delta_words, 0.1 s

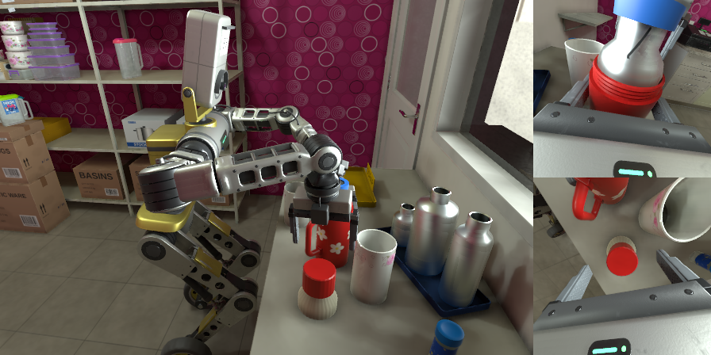R 113 432 562, 8 99 7, 95 -6 -30, 110. L 166 466 692, -14 16 -98, -99 0 14, 88. Base. Camera 1340, -1 44 90, 100 2 0

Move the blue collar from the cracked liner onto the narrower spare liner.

R right 12 up 39 away 35 tipaway 9 cw 8 tipright 8 L up 1 tipaway 0 close 10 B500500500
